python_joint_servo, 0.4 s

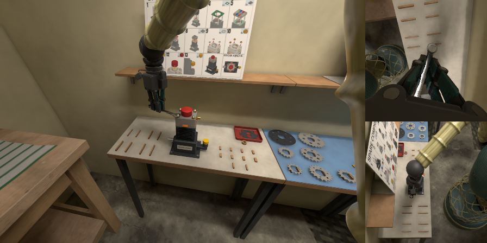R joints 156 -9 30 94 -4 -61 156, 671 123 217, -1 2 -100, 84 -54 -2, 12. Torso joints 443. Camera 137 3 509, 82 2 -57, 2 -100 0
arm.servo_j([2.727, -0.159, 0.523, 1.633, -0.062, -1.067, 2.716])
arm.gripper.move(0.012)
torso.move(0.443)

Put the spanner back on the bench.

arm.servo_j([2.726, -0.170, 0.501, 1.623, -0.056, -1.065, 2.742])
arm.gripper.move(0.000)
